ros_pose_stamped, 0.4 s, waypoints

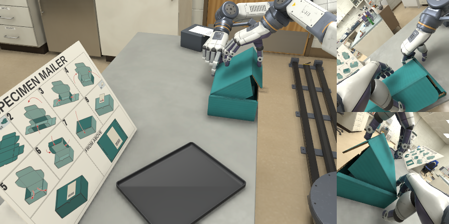R 681 -67 831, 1 26 -97, 29 92 25, 46, tips 15 5 124, 14 90 125, 7 43 74, -10 40 66, -21 39 59. L 607 31 920, 1 0 -100, -100 9 -1, 84, tips 15 5 124, 21 -94 126, 4 -94 125, -13 -94 122, -28 -95 107. Base. Camera 715 996 1374, 11 -81 -57, -99 -14 0
right_pose: {position: {x: 0.6812, y: -0.0671, z: 0.8315}, orientation: {x: -0.148, y: -0.980, z: -0.130, w: 0.016}}
right_gripper: {position: 0.0460}
right_thumb: {thumb_x: 0.0150, thumb_y: 0.0055, thumb_z: 0.1244}
right_index: {index_x: 0.0142, index_y: 0.0896, index_z: 0.1252}
right_middle: {middle_x: 0.0066, middle_y: 0.0433, middle_z: 0.0739}
right_ring: {ring_x: -0.0097, ring_y: 0.0402, ring_z: 0.0660}
right_little: {little_x: -0.0214, little_y: 0.0391, little_z: 0.0595}
left_pose: {position: {x: 0.6067, y: 0.0305, z: 0.9198}, orientation: {x: -0.674, y: 0.739, z: -0.004, w: 0.003}}
left_gripper: {position: 0.0839}
left_thumb: {thumb_x: 0.0146, thumb_y: 0.0050, thumb_z: 0.1239}
left_index: {index_x: 0.0207, index_y: -0.0941, index_z: 0.1258}
left_middle: {middle_x: 0.0037, middle_y: -0.0937, middle_z: 0.1254}
left_ring: {ring_x: -0.0128, ring_y: -0.0943, ring_z: 0.1219}
left_little: {little_x: -0.0277, little_y: -0.0951, little_z: 0.1067}
base: {forward: 0.0000, left: 0.0000, turn_left: 0.000}

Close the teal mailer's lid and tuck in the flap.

right_pose: {position: {x: 0.6807, y: -0.0666, z: 0.8312}, orientation: {x: -0.146, y: -0.980, z: -0.131, w: 0.017}}
right_gripper: {position: 0.0453}
right_thumb: {thumb_x: 0.0150, thumb_y: 0.0052, thumb_z: 0.1244}
right_index: {index_x: 0.0160, index_y: 0.0876, index_z: 0.1251}
right_middle: {middle_x: 0.0065, middle_y: 0.0433, middle_z: 0.0740}
right_little: {little_x: -0.0212, little_y: 0.0391, little_z: 0.0596}
left_pose: {position: {x: 0.6125, y: 0.0302, z: 0.8977}, orientation: {x: -0.674, y: 0.739, z: 0.006, w: -0.006}}
left_gripper: {position: 0.0689}
left_thumb: {thumb_x: 0.0159, thumb_y: -0.0040, thumb_z: 0.1245}
left_index: {index_x: 0.0207, index_y: -0.0942, index_z: 0.1258}
left_middle: {middle_x: 0.0037, middle_y: -0.0934, middle_z: 0.1254}
left_ring: {ring_x: -0.0128, ring_y: -0.0940, ring_z: 0.1219}
left_little: {little_x: -0.0277, little_y: -0.0952, little_z: 0.1067}
base: {forward: 0.0001, left: 0.0000, turn_left: 0.000}
